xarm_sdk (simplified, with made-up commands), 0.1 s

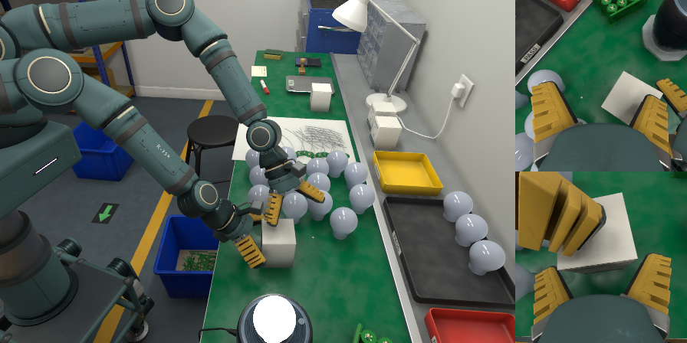R 647 207 801, 66 25 -71, 36 -93 0, 87. L 712 260 872, 57 -34 -74, -66 -73 -17, 87. Camera 805 -264 1430, -27 72 -64, 93 36 2
right.set_servo_cartesian([646.5, 207.0, 800.8, -179.9, -44.8, 20.9])
right.set_gripper_position(849)
left.set_servo_cartesian([712.3, 259.8, 872.3, -167.2, -40.3, -50.4])
left.set_gripper_position(848)

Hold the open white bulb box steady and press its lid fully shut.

right.set_servo_cartesian([646.6, 207.1, 800.9, -179.8, -44.9, 20.8])
right.set_gripper_position(850)
left.set_servo_cartesian([708.4, 275.7, 905.3, -166.9, -40.3, -50.5])
